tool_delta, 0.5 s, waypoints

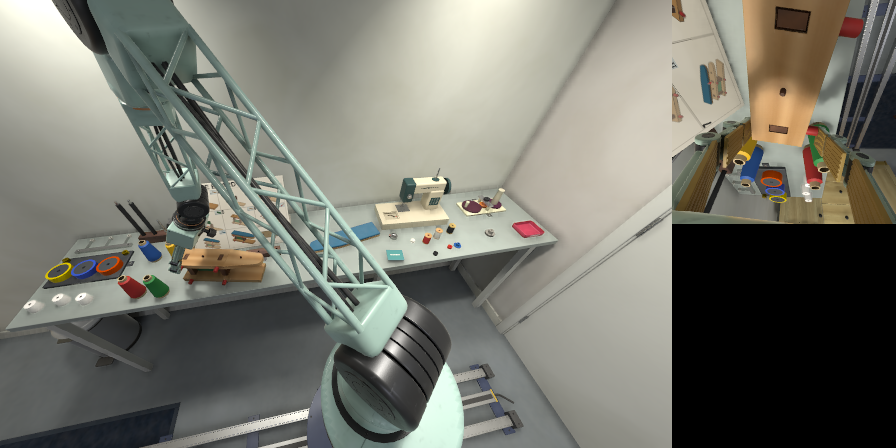R -604 732 554, -50 86 3, -4 1 -100, 104. Base. Camera 851, 0 70 71, 100 0 0

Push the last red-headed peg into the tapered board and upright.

R501501502498500501488 B500500500
